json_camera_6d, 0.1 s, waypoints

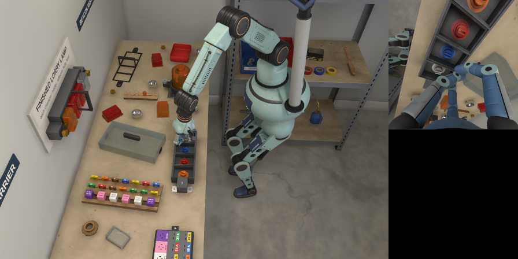R -53 48 1585, -9 64 76, -100 -9 -3, 13, tips 0 20 138, 11 5 134, -11 4 133. Base. Camera 1323, 0 -65 -76
{"arm": {"position": [-0.053, 0.048, 1.585], "rotation": [-0.049, 0.760, -0.648, -0.995, -0.093, -0.033], "gripper": 0.013, "thumb": [0.000, 0.020, 0.138], "index": [0.011, 0.005, 0.134], "middle": [-0.011, 0.004, 0.133]}, "base": [0.000, 0.000, 0.000]}

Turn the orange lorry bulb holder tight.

{"arm": {"position": [-0.053, 0.047, 1.586], "rotation": [-0.049, 0.760, -0.648, -0.995, -0.093, -0.033], "gripper": 0.008, "thumb": [0.000, 0.001, 0.147], "index": [0.016, 0.010, 0.109], "middle": [-0.016, 0.009, 0.109]}, "base": [0.000, 0.000, 0.001]}
